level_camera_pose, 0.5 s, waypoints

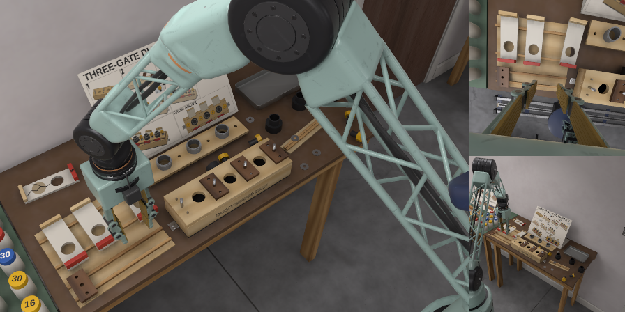R -223 999 616, 2 100 1, 79 -2 61, 57. Camera 1117, 1 77 64, 100 -1 0
R444750404502600501579498561057

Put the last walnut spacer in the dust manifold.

R413761378499600500578501563057
